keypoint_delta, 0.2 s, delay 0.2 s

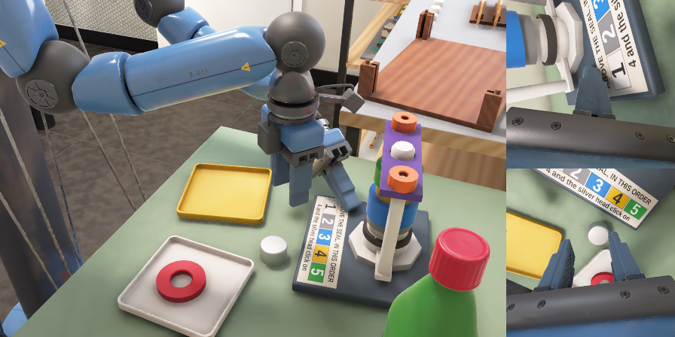R 50 451 585, 1 100 0, 43 0 -90, 45. L 162 543 658, 43 54 -72, -28 84 47, 0. Base. Camera 1418, -1 58 81, 100 1 0

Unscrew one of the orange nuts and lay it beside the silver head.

R552431535504500502495500499 L501510498498504503499504503 B500500500
